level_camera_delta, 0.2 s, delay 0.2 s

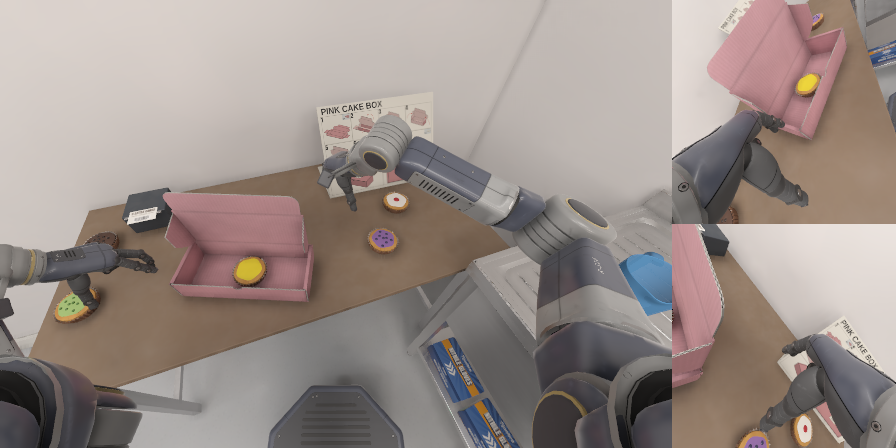R 7 422 456, 3 99 10, -59 -7 81, 96, tips 15 -13 123, 24 102 126, 6 106 125, -10 40 66, -22 39 60. L -462 495 241, 0 100 0, -67 0 -74, 96, tips 15 12 123, 24 -106 124, 6 -106 125, -10 -40 67, -22 -39 59. Base. Head 0 50. Camera 630, 0 77 64, 100 0 0

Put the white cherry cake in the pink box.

R575535554501500499500t500500500i500504498m500500499r500500500l500500500 L500500500t500500501i500500500m500500500r500500500l501500500 B500500500 E501500
